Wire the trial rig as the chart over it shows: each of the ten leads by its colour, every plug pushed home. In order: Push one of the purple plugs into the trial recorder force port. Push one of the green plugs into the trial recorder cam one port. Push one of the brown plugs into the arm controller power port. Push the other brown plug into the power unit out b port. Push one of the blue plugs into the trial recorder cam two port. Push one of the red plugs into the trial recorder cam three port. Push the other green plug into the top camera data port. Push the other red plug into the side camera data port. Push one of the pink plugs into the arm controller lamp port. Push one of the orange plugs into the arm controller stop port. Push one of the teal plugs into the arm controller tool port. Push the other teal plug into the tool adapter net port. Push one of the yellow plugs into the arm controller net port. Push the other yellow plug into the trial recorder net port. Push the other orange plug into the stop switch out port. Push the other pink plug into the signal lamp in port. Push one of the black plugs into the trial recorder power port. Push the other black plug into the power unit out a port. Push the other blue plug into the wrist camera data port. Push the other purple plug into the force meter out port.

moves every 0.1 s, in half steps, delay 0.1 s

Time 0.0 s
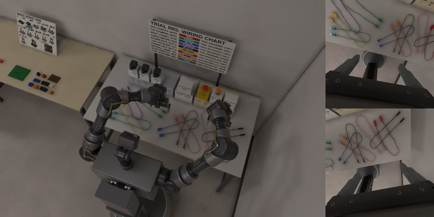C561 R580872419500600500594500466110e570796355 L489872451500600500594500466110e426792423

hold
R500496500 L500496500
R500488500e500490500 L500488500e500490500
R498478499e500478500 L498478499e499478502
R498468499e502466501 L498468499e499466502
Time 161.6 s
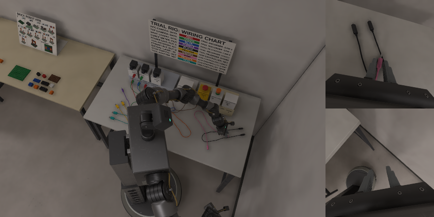C561 R575916299532593520555500416036e530849228 L616961442546587482464500407019e533873479

L498512499
L499504502
hold
hold
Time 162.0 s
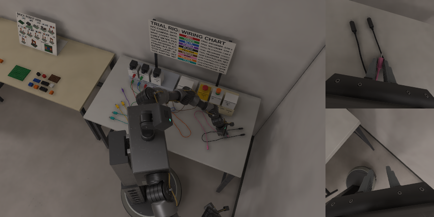C561 R575916299532593520555500416036e530849228 L616964442546587482464500407019e533874477

L500500500500500500481
hold
hold
hold
L499496502
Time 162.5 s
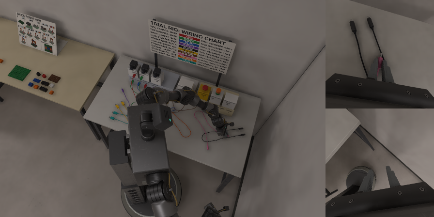C561 R575916299532593520555500416036e530849228 L616964442546587482464500407012e533874477

L496476507500494500500
L494452515500486500500
L493436521500476500500
L492432523501470498500
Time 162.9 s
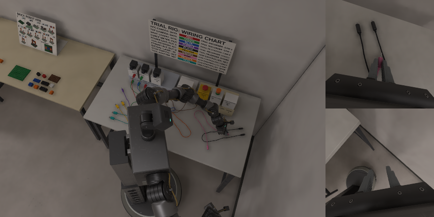C561 R575916299532593520555500416036e530849228 L616957444548587485471500404012e531873481

L494454515501478498500
L499482506500490500500
hold
R502500501
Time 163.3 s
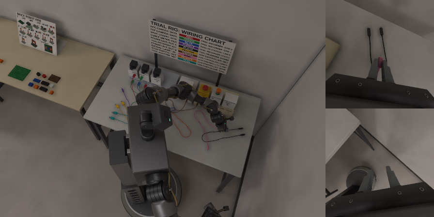C561 R575916299532593520555500416036e530849228 L615950446549587492483500401012e529872486

hold
hold
L494472511500484500500e498490512
L490448522500468500500
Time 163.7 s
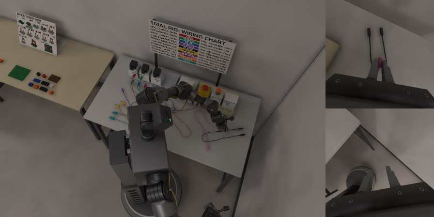C561 R575916299532593520555500416036e530849228 L614948447550587494487500401012e529871486

L489446528500462500500
L488464530500460500500
L488476530500460500500
L488484530500460500500
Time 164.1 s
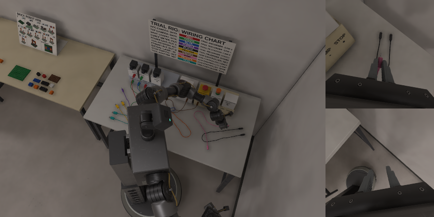C561 R575916299532593520555500416036e530849228 L612939453550586507515500401012e527871488

L486492529500460500500
L485496531500460500500
L486498529500460500500e503510486
L486500529502460501500
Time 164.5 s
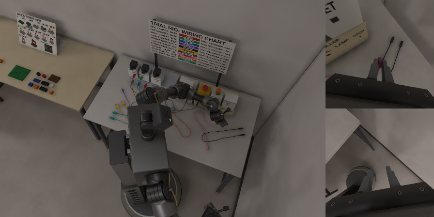C561 R575916299532593520555500416036e530849228 L610938458547586519539500408012e526873487

L486500529502460501500
L485504531499460502500
L486506529500460500500
L485512531500460500500
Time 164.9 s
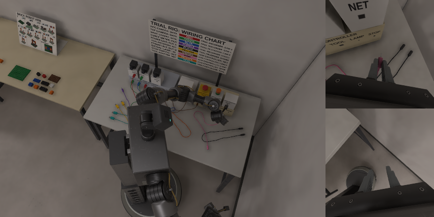C561 R575916299532593520555500416036e531849228 L607938465538587533566500425012e526877481

L487520532500460500500
L490528535502460501500
L492536536502460501500
L494538540500462500500
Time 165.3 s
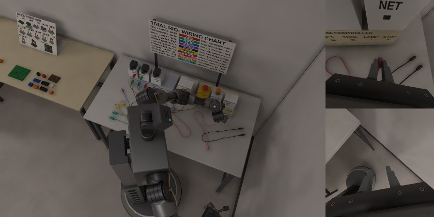C561 R575916299532593520555500416036e531849228 L604944472526587542585500447012e527879477

L496536541500468500500
L499528540501476498500
L504516534501486498500e513486505
L507506529
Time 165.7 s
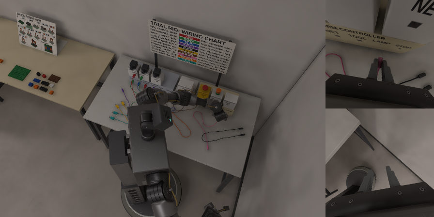C561 R575916299532593520555500416036e531849228 L604950479519587547593500462012e528879476

L507498517
hold
L500498500
hold
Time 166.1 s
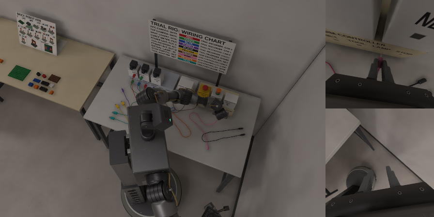C561 R575916299532593520555500416036e531849228 L605950482518586547593500463012e530877477

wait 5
L501500498
hold
hold
hold
L497500505
L496502511
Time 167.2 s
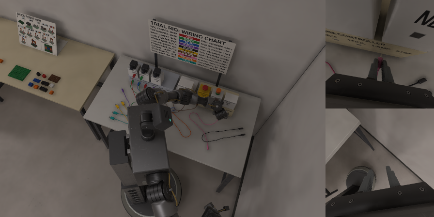C561 R575916299532593520555500416036e531849228 L605950482518586547593500463012e530877477

L497502514
L501500514
L505500516
L507500517
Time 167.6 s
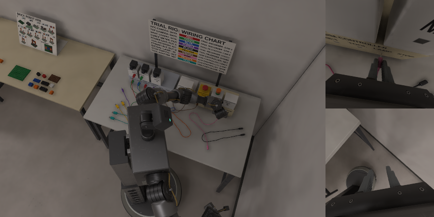C561 R575916299532593520555500416036e531849228 L605950485518586547593500463012e529877478

L507498520500498500500
L509500521
L509500521
L510500524
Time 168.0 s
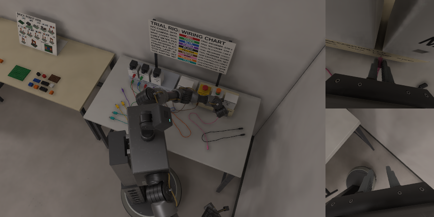C561 R575916299532593520555500416036e530849228 L606950487517587546593501464012e531875478

hold
hold
hold
L502500505
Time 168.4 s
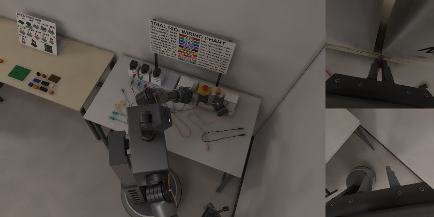C561 R575916298532593520555500416036e530849228 L606950488517587546593501463012e531875479

L499500497
L498500495
hold
R497500496
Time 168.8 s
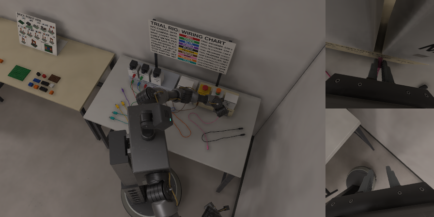C561 R575916299532593520555500416036e531849228 L606950488518586547593500464012e530875479

L500500496
hold
hold
L498498495498502499514
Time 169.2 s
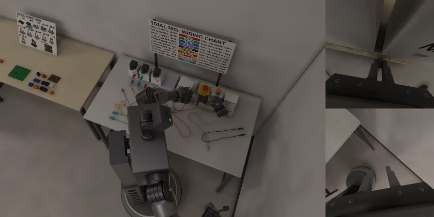C561 R575916299532593520555500416036e530849228 L606950488518586547593500464012e531875479

L498498495498502499513
hold
L499500497
R495522502502508496488 L496492491
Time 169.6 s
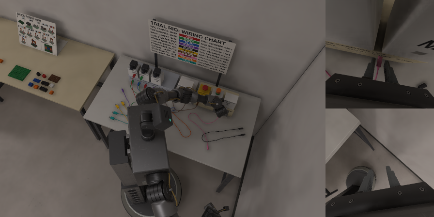C561 R575916298532593520555500416036e530849228 L606950487519587546593500463025e530875479

R486564504506520494500 L486476479502500501500
R476598503508528490500 L475458466505508498500
R470610500507532488500 L467448457512520495503
R473586495504528489500 L459448462515528493500e452522522
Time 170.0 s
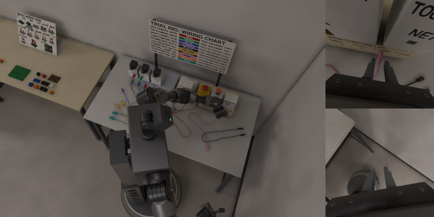C561 R572930299538590519543501410024e523855227 L603945482521585548591500459025e527878479

R483544493 L457456470514534492500e450514530
R497510496 L459466482510534494500e449506538
L459474487509536496500e451498544
R502502501500502500500 L461476488506538497500
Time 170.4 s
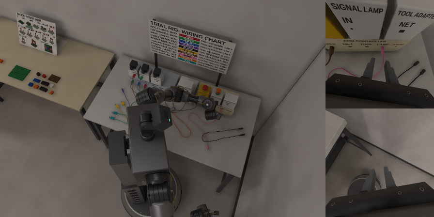C561 R569939298544589516534500406024e513862228 L594936476537580548580499439028e517881485

L459476487504538497500
L456476489501538498504
L453478490500536500500
L455480491498536504505
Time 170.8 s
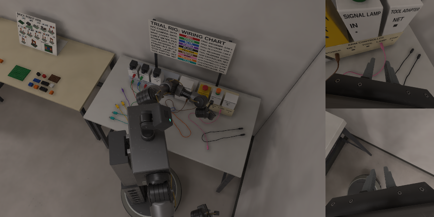C561 R569939298544589516533500406024e512862228 L586930474550577538561500420032e508876497

L456482489497538505500
L456482489496538507500
L454480488496538507500
L452480488497538510500
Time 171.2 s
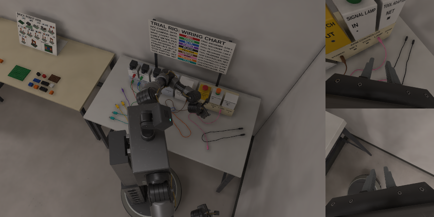C561 R570939299544589516533500406024e512862228 L576926472556580521535500406033e498865511

L451480489496536511500
L453482490498534512503e478452536
L455482491498534512500e478452531
L455482491497536514500
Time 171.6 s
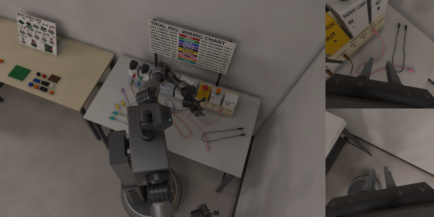C561 R569939299544589516533500406024e512862228 L567923470553584508514501401036e493858517

L452482492499536515500
L452482492500534516500
L454482493501534514500
L460486494501532514500
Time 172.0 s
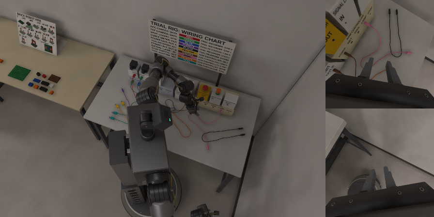C561 R569939299544589516533500406024e512862228 L557919468545589495489500401036e490850521

L464488494502528513500
L475490496501520510500
L488496498
L497500501501502503500
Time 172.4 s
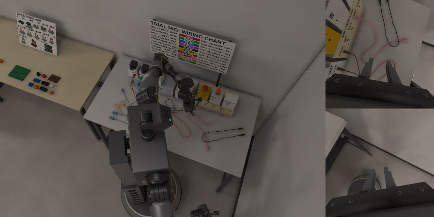C561 R569939298544589516533500406024e512862228 L550916467536593489472500404036e489845524

hold
hold
hold
B500500502
B500500508
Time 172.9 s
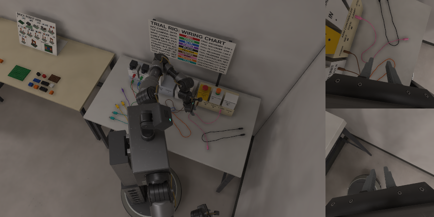C561 R569939299544589516533500406024e512862228 L550917467536593489471500404036e489845523

B500500515
B500500521
R501498503 B500500526
B500500532
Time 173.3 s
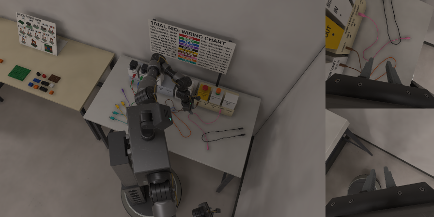C561 R573939304543589518538500407024e521862231 L545917471536593491476500403036e480845525

B500500538
L497500501 B500500543
B500500548
R499500502 B500500552
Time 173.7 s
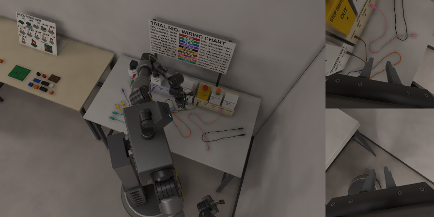C561 R579939315541589522547500412024e533862237 L534917479537593495486500401036e465845525

B500500556
R500500500500498500500 B500500561
R500500500 B500500566
B500500568
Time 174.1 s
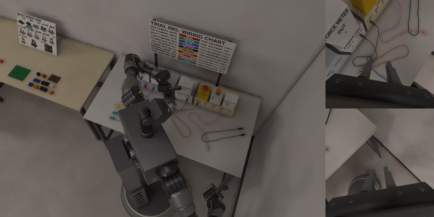C561 R587939339535589530564500423024e561862255 L511917490537593502506500400036e430845521

B500500572
B500500575
B500500579
L497498501 B500500580
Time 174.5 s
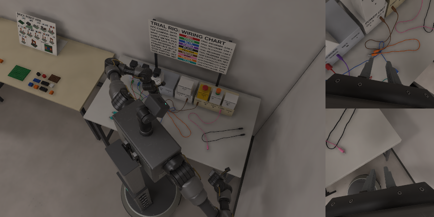C561 R591939367528589537580500439024e584862280 L483917498536593510528500404036e396845509

B500500582
B500500582
B500500585
B500500584
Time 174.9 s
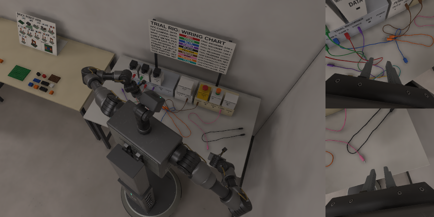C561 R588939395519589542591500458024e599862305 L454916498533593518549500413036e371845494

B500500584
B500500583
R500500500 B500500584
B500500583
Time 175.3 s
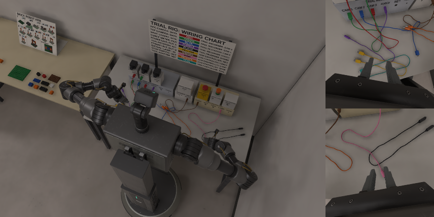C561 R575939429506589546599500486024e612862350 L417916490526593527572500430036e336845457

B500500581
B500500579
B500500576
B500500573
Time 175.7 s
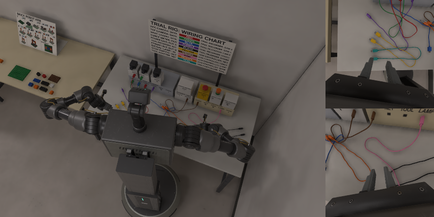C561 R560939451496589546600500508024e613862378 L392916477520593532585500447036e322845432

B500500569
B500500566
L502500501 B500500562
B500500557
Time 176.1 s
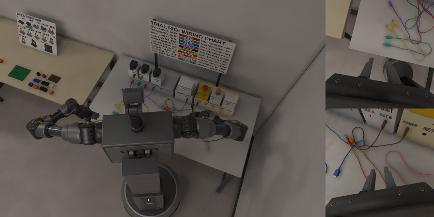C561 R540939470486589544596500529024e608862410 L370916458512593535594500467036e311845399

B500500553
B500500549
B500500543
R503500499 B500500538
